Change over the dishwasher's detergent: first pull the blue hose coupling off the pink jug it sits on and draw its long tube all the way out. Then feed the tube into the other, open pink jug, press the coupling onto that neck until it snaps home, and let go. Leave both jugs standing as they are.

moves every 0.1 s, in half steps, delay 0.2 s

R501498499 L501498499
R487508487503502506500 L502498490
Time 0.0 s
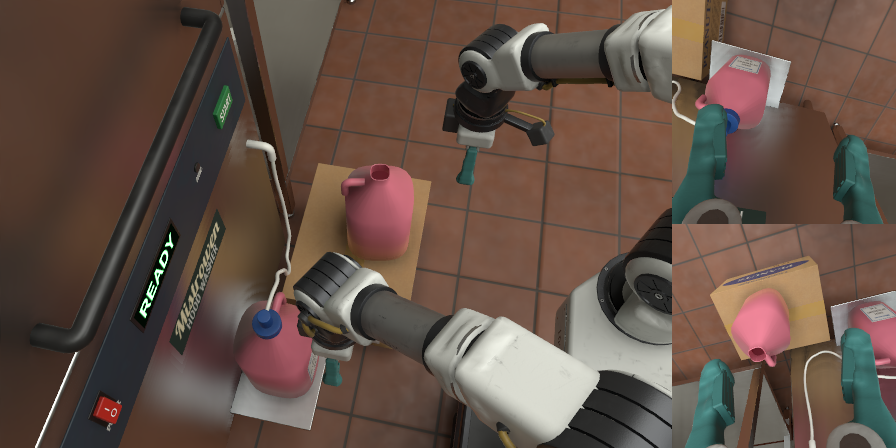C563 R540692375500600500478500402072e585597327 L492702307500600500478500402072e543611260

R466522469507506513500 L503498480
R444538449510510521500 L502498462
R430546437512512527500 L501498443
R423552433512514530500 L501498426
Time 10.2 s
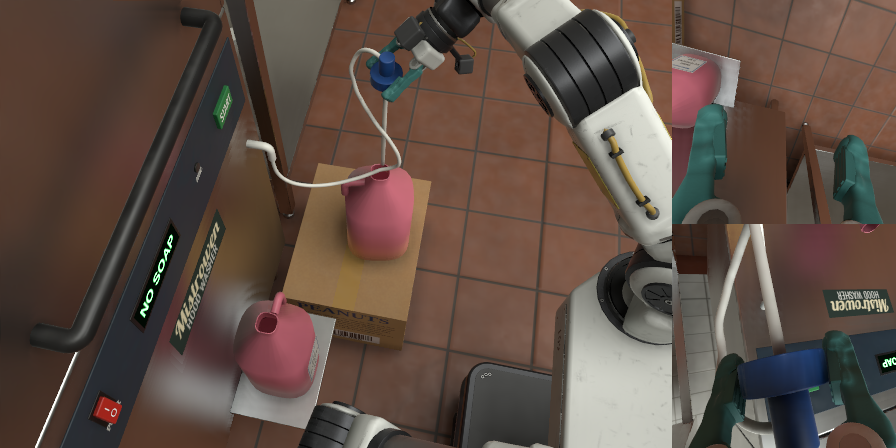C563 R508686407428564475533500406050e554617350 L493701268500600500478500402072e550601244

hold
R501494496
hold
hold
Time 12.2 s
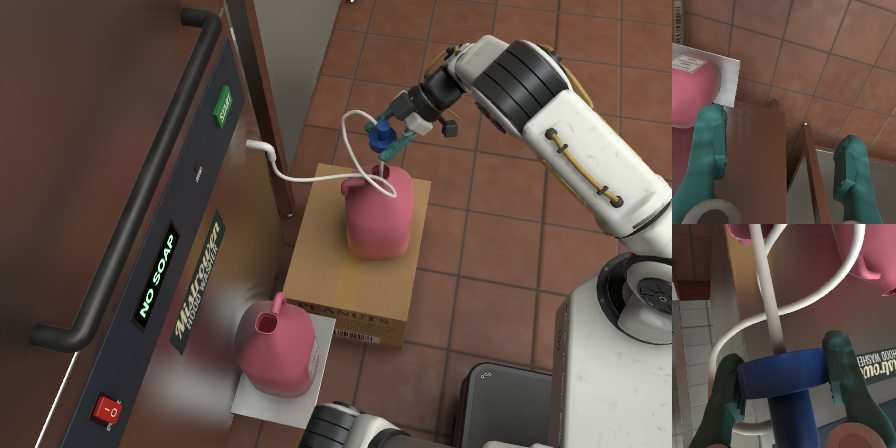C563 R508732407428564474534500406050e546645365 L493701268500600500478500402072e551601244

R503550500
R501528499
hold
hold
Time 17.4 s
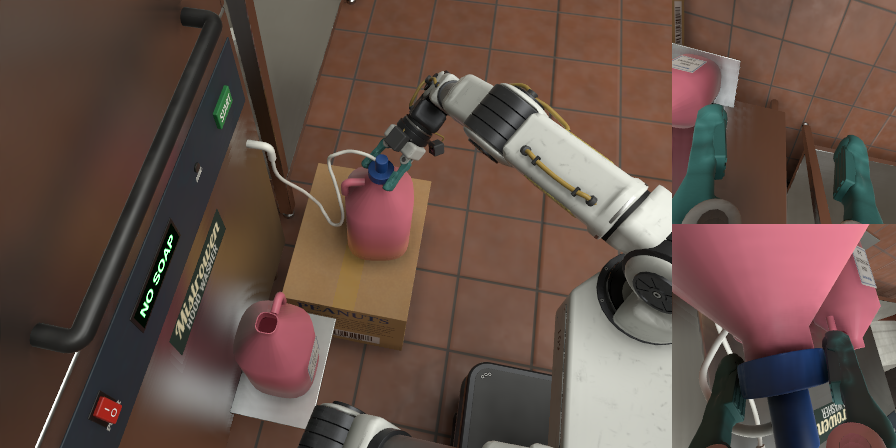C563 R508754406437563454559499419051e550670372 L493701268500600500478500402072e551601244

R504520499501500499500
hold
hold
R504508499
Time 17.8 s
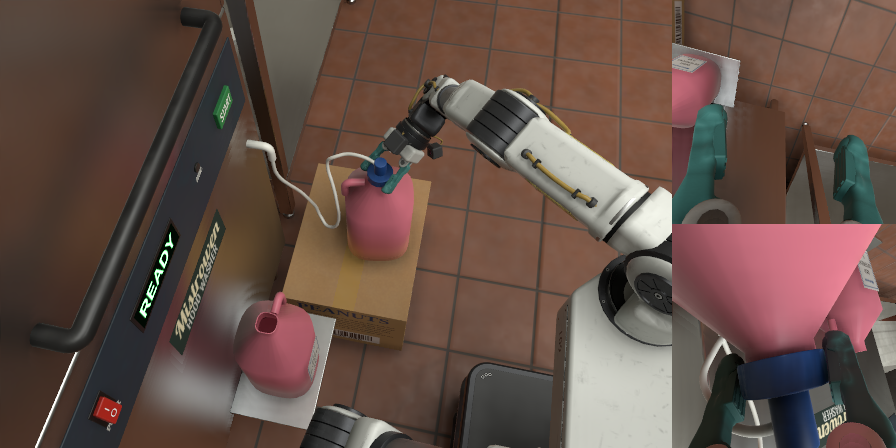C563 R507755406437562454559500419051e550671372 L493701268500600500478500402072e550601244

R503498497
R503496497
hold
hold
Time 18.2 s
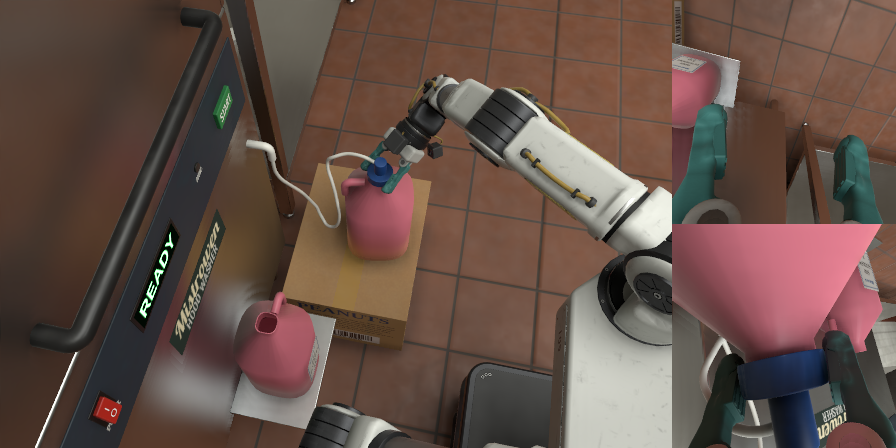C563 R507755406437563454559500419051e549669371 L493702268500600500478500402072e550602244

hold
hold
R503496497500500500521
R503498497
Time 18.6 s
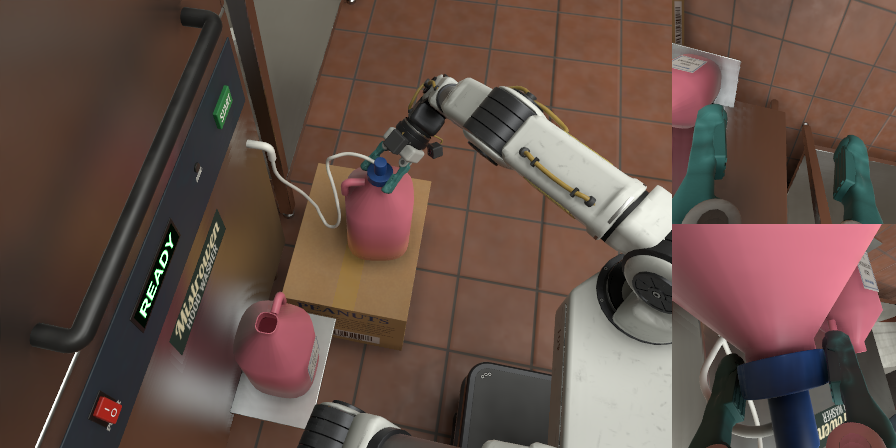C563 R507755406437563454559500419051e549669371 L493701268500600500478500402072e551601244

hold
hold
hold
hold
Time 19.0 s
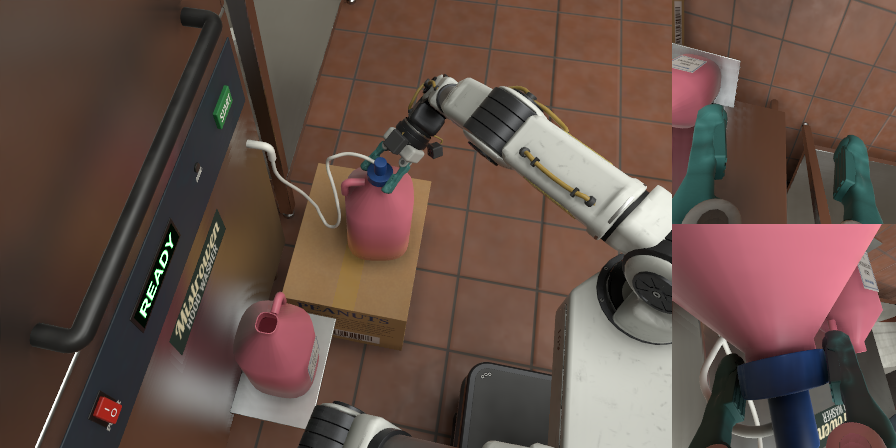C563 R508755406437563454559500419053e549669371 L493701268500600500478500402072e551601243

hold
hold
hold
R514484509
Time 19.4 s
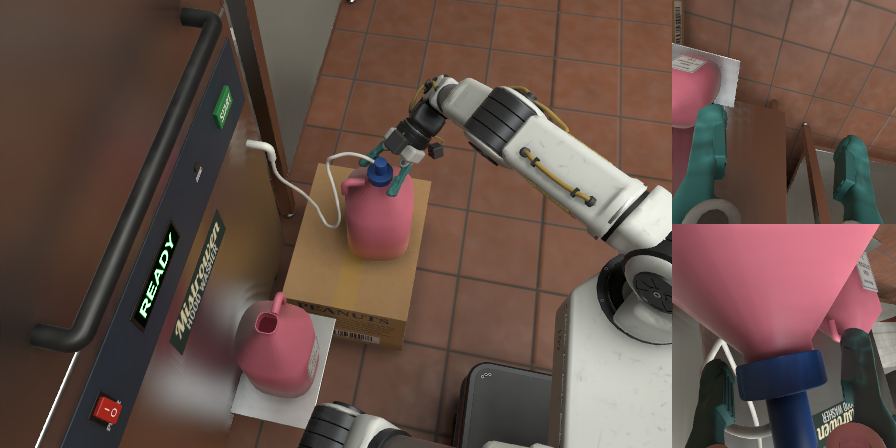C563 R508755406437563454559500419072e549669371 L493701268500600500478500402072e551601244

R530470521
R545456532
R552452536
R558452539
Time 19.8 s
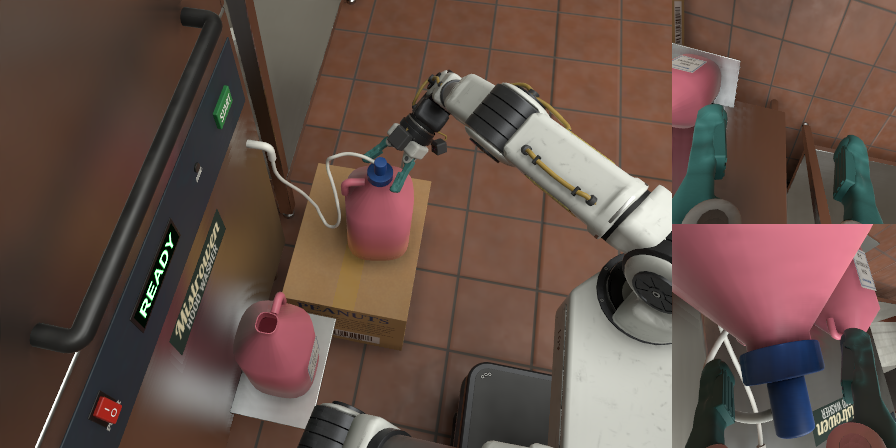C563 R511751409437563454559500419072e551666373 L493701268500600500478500402072e551601244

R556452540
R551458534
R541466527
R524480516
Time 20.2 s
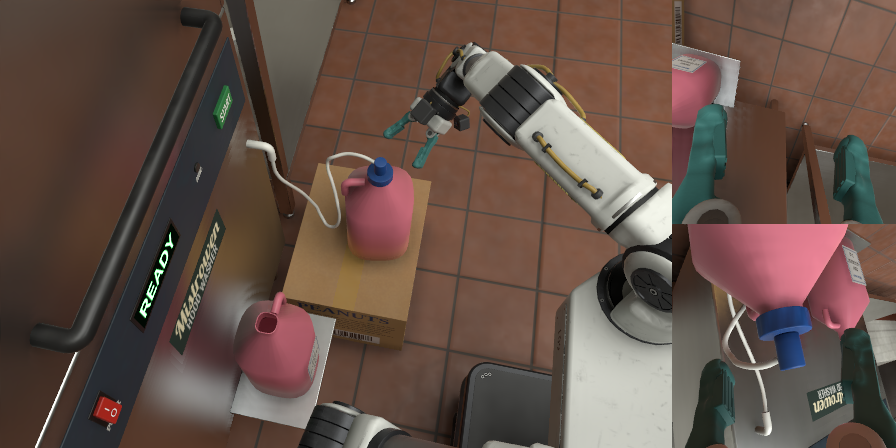C563 R522742416437563455559500419072e556662376 L493701268500600500478500402072e550601244

hold
hold
hold
hold
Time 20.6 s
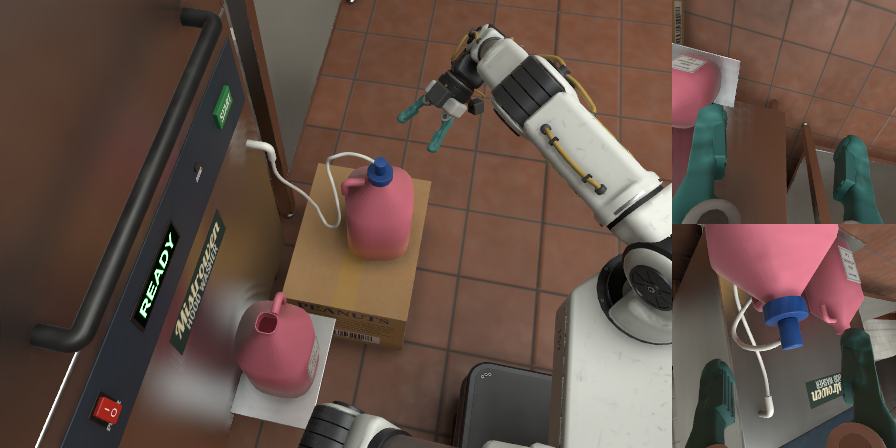C563 R526739420437563454559500419072e558662377 L493701268500600500478500402072e550601244

hold
hold
R500498497
hold
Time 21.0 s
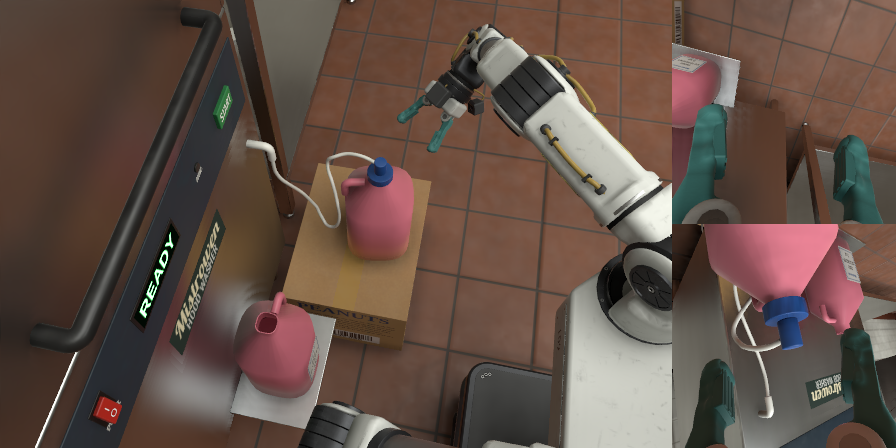C563 R526739419437563454559500419072e558662377 L493701268500600500478500402072e550601244

hold
hold
hold
hold
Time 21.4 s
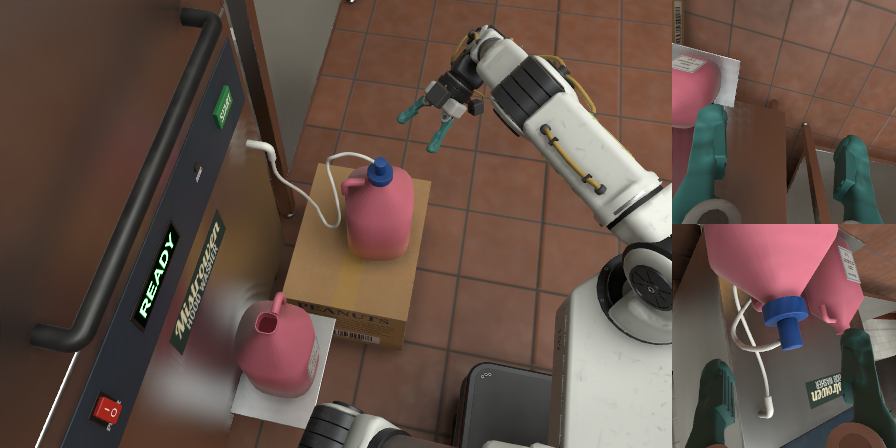C563 R526739419437563454559500419072e558662377 L493701268500600500478500402072e550601244

hold
hold
hold
hold
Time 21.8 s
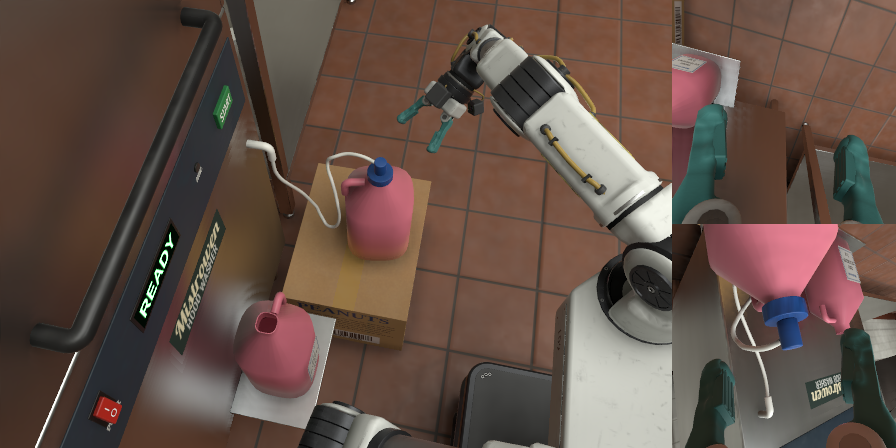C563 R526739419437563454559500419072e558662377 L493701268500600500478500402072e550601244

hold
hold
hold
hold
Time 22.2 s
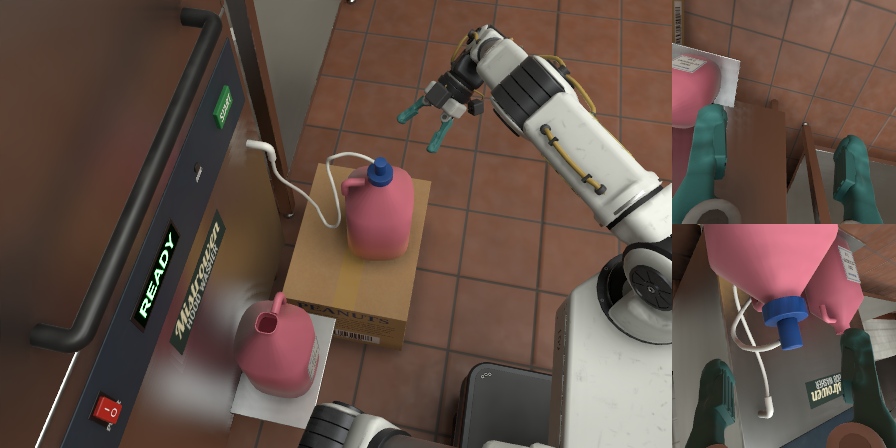C563 R526739419437563454559500419072e558662377 L493701268500600500478500402072e550601244

hold
hold
hold
hold
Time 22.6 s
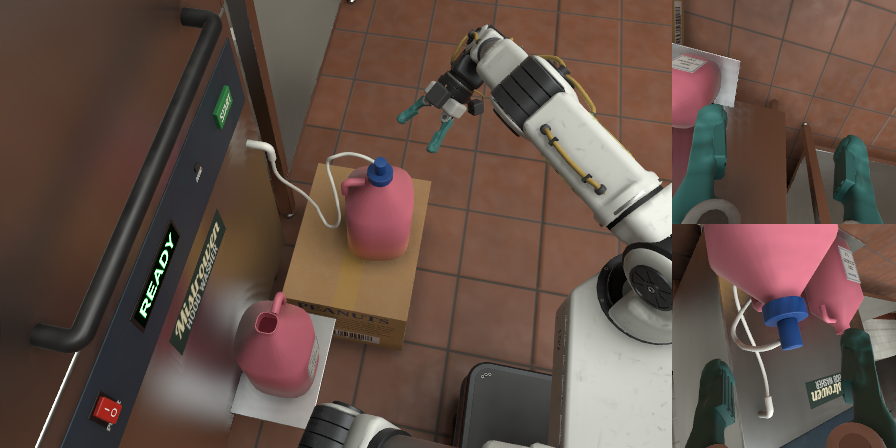C563 R526739419437563454559500419072e558662377 L493701268500600500478500402072e550601244

done
